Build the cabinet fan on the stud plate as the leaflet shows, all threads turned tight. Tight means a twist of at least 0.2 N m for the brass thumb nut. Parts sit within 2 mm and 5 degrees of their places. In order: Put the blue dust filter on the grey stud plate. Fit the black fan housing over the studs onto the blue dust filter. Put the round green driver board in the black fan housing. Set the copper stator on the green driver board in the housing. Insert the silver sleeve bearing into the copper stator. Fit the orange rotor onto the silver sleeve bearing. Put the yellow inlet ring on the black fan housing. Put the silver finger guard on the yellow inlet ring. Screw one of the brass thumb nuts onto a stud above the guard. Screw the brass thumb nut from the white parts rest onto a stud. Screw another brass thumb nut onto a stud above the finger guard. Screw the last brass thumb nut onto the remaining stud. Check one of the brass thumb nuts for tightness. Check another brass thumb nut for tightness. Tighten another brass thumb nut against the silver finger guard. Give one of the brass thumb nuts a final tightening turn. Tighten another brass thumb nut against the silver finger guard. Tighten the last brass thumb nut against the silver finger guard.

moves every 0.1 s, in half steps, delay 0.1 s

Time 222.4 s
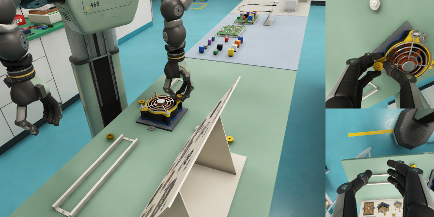C533 R408600398500600500546500589036t500472645i523525646m500526646r477526647e339515410 L506622464504600501403504476018t500515644i523495643m500479648r477498642e546500498

hold
hold
hold
hold
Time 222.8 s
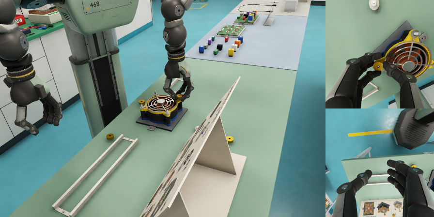C533 R408600398500600500546500589036t500472645i523525646m500526646r477526647e339515410 L506622464503600502403504477018t500515644i523495643m500479648r477498642e546500498

hold
hold
L504498500497514499500
L504498500497530499500e506510504
L504500500497536499500e511518506
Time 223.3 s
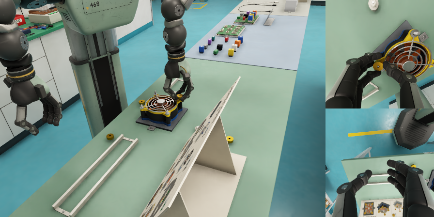C533 R408600398500600500546500589036t500472645i523525646m500526646r477526647e339515410 L506622464503600501402504480018t500515644i523495643m500479648r477498642e546500498

L504500500499534498500m500523491r500495503
L504498500499522498500
Lt500484493r500493503
hold
